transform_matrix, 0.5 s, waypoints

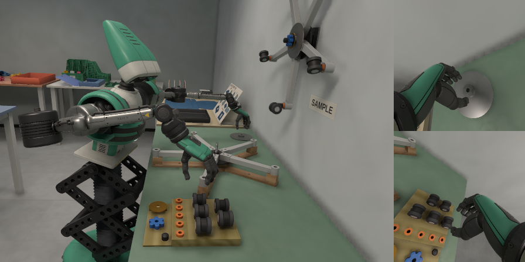R 478 -399 207, 1 0 -100, 99 10 1, 44, tips 15 17 124, 21 76 126, 4 76 125, -13 77 122, -27 79 109. L 606 631 70, 0 -1 -100, -87 -49 0, 52, tips 15 -13 125, 21 -80 126, 4 -81 125, -13 -80 121, -28 -83 109. Base. Camera 583 -1126 590, -15 94 -31, 98 18 6
right matrix: -0.102 0.995 0.007 0.478 0.995 0.102 -0.001 -0.399 -0.002 0.006 -1.000 0.207; gripper: 0.044; thumb: 0.015 0.017 0.124; index: 0.021 0.076 0.126; middle: 0.004 0.076 0.125; ring: -0.013 0.077 0.122; little: -0.027 0.079 0.109
left matrix: 0.491 -0.871 0.002 0.606 -0.871 -0.491 -0.009 0.631 0.009 0.003 -1.000 0.070; gripper: 0.052; thumb: 0.015 -0.013 0.125; index: 0.021 -0.080 0.126; middle: 0.004 -0.081 0.125; ring: -0.013 -0.080 0.121; little: -0.028 -0.083 0.109
base: 0.000 0.000 0.000

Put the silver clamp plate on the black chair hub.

right matrix: -0.102 0.995 0.006 0.478 0.995 0.102 -0.001 -0.399 -0.002 0.006 -1.000 0.207
left matrix: 0.496 -0.868 0.002 0.608 -0.868 -0.496 -0.005 0.635 0.005 0.001 -1.000 0.018; gripper: 0.053; ring: -0.013 -0.081 0.121
